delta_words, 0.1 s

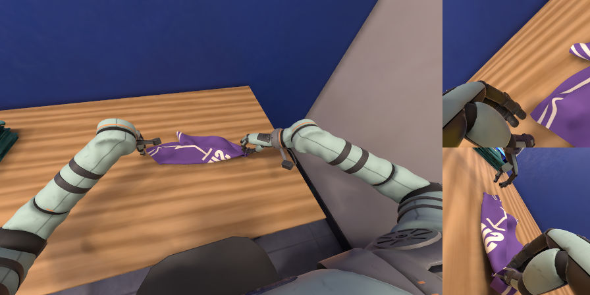R 110 454 326, -23 97 12, -87 -26 43, 0, tips 13 37 102, 16 47 104, 3 47 104. L -263 460 325, 0 100 0, 44 0 -90, 20, tips 12 -23 104, 18 -56 106, 3 -55 105. Base. Head -15 45. Camera 1339, 3 80 60, 100 -4 0

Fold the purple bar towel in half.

R right 0t503516492i501487494m500495497 L right 3 down 4 away 17 ccw 5 open 10t501508500i499492499m500492500 B500500500 E501500
